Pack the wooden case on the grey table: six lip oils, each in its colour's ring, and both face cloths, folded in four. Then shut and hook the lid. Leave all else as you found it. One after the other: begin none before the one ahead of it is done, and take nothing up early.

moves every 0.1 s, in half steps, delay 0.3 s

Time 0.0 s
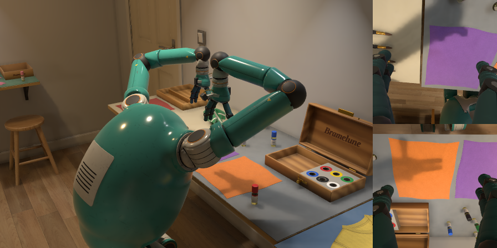C523 R528650603500600500445500583126t500425646i512574647m488574647e579607551 L515661690500600499555499417126t500575645i512426647m488426647e445617713

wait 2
R500502500 L500502500
Re501494498 Le498492499
Re501488498 Le498484499
Re502486496 Le497482501
Re504486497 L500504500e497480501
Re502484496 Le496476498
R500502500e502480496 Le496474498
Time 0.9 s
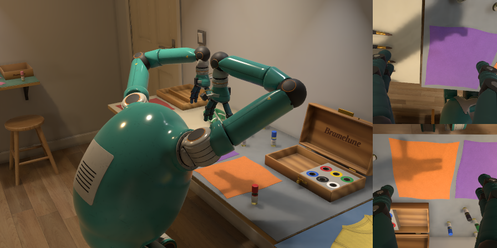C523 R528650603500600500445500583126t500425646i512574647m488574647e579605551 L515661690500600499555499417126t500575645i512426647m488426647e445616713

Re502478496 Le496472498
R500502500e502476496 Le496468498
Re502476496 Le498468499
Re500474496 L500502500e498464499
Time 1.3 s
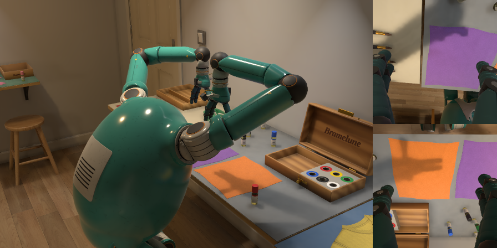C523 R528650603500600500445500583126t500425646i512574647m488574647e580602550 L515662690500600499555499417126t500575645i512426647m488426647e444611713

Re500472496 L498502499e499462497
Re498472495 Le500460496
Re496470494 Le501460494
Re495474496 Le503464495
